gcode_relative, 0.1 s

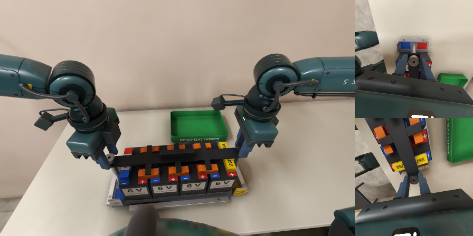R 337 -227 144, -1 1 -100, 98 -17 -1, 23. L 368 114 144, 0 1 -100, 95 -30 0, 33. Base. Head -10 42. Camera 111 -14 485, 73 -13 -67, -17 -98 0

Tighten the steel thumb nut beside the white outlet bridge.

T1 G91 G1 X0.0 Y0.0 Z0.0 A0.0 B0.0 C0.0 S0.4
T2 G91 G1 X0.0 Y0.0 Z0.0 A0.1 B0.0 C0.2 S33.0
